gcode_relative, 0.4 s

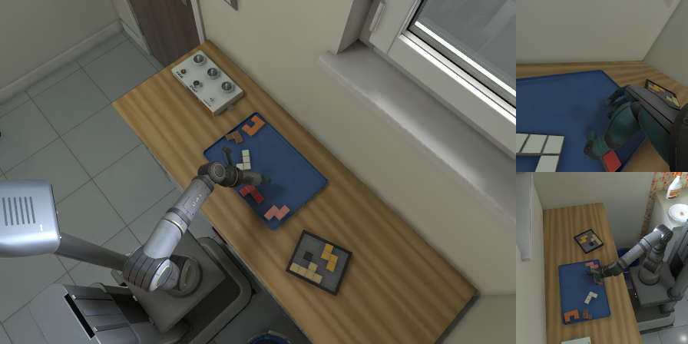R 466 54 57, 37 21 -90, 50 -87 0, 34, tips 13 7 93, 13 72 93, 5 36 62. Base. Camera 195 -253 1119, 25 28 -93, 74 -67 0

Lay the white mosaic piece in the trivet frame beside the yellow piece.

G91 G1 X15.8 Y55.0 Z-22.4 A0.0 B-0.1 C17.1 S33.9
